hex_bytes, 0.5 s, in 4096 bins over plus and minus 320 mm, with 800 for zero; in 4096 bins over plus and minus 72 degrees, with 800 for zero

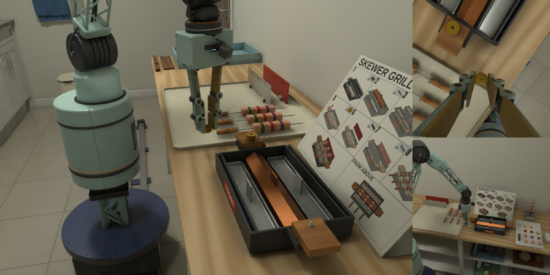R -11 374 832, 0 100 2, -83 1 -56, 27. Base. Camera 482, -1 45 89, 100 3 0

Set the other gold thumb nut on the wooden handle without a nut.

A5487C79380B7FD3BCFFB800800800
